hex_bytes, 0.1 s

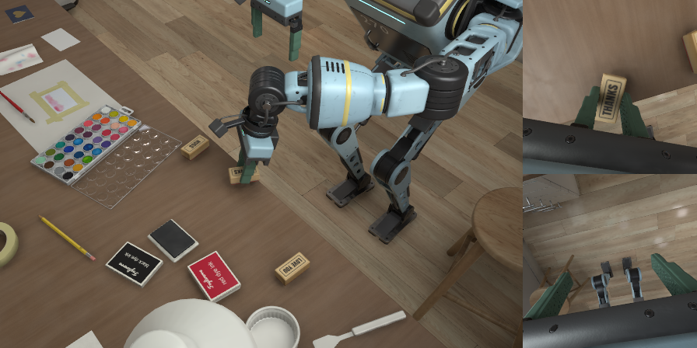R 32 633 980, 0 100 0, -64 0 76, 110. L -34 780 729, -23 97 -4, -19 -1 98, 29. Camera 820, 0 73 68, 100 0 0

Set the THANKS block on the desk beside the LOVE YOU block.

80080080080080080000081073277C82580B766FFF
